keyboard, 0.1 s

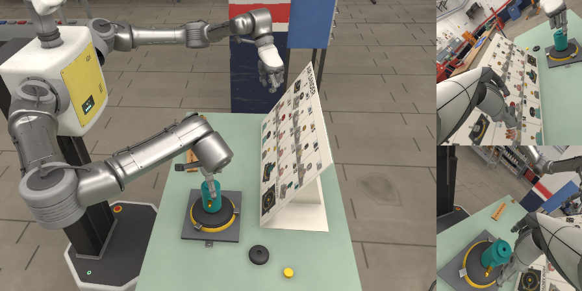R -56 739 686, 0 100 0, -5 0 100, 73, tips 9 -10 133, 17 111 135, 6 47 86, -11 43 71. L 150 656 1045, 0 100 0, -42 0 91, 15, tips 16 -29 122, 18 -72 124, 7 -47 80, -11 -44 71. Base. Camera 910, -3 66 75, 100 4 0

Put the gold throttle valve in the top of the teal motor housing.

R> x1 middle 0 0 -2 L> x1
